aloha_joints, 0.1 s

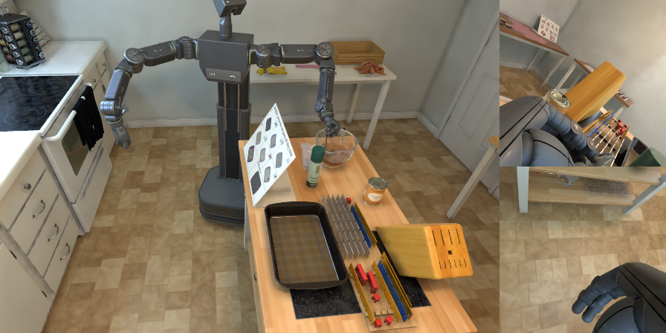R joints 95 42 -127 55 -60 62 124, 571 -394 982, -27 -44 -85, 43 74 -52, 30, tips 13 18 105, 20 60 105, 5 61 105, -8 34 55, -18 33 50. L joints 63 107 -102 104 117 31 62, 438 580 1101, 91 -35 -21, -35 -94 4, 0, tips 12 -33 103, 20 -41 104, 5 -42 104, -9 -36 47, -18 -36 43. Torso joints 832. Base. Camera 1679 447 1894, -75 -14 -64, -20 98 3
[1.098, 1.861, -1.780, 1.822, 2.036, 0.535, 1.089, 0.00, 0.012, -0.033, 0.103, 0.020, -0.041, 0.104, 0.005, -0.042, 0.104, -0.009, -0.036, 0.047, -0.018, -0.036, 0.043, 1.656, 0.729, -2.221, 0.953, -1.047, 1.090, 2.170, 0.37, 0.013, 0.018, 0.105, 0.020, 0.060, 0.105, 0.005, 0.061, 0.105, -0.008, 0.034, 0.055, -0.018, 0.033, 0.050, 0.832, 0.000, 0.000, 0.000]

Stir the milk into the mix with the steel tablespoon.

[1.117, 1.803, -1.772, 1.654, 1.885, 0.473, 1.277, 0.00, 0.018, -0.068, 0.082, 0.012, -0.019, 0.090, 0.004, -0.029, 0.096, -0.009, -0.036, 0.046, -0.018, -0.036, 0.043, 1.657, 0.730, -2.222, 0.956, -1.048, 1.089, 2.170, 0.37, 0.013, 0.018, 0.105, 0.020, 0.060, 0.105, 0.005, 0.060, 0.106, -0.008, 0.033, 0.055, -0.018, 0.033, 0.050, 0.832, 0.000, 0.000, 0.000]
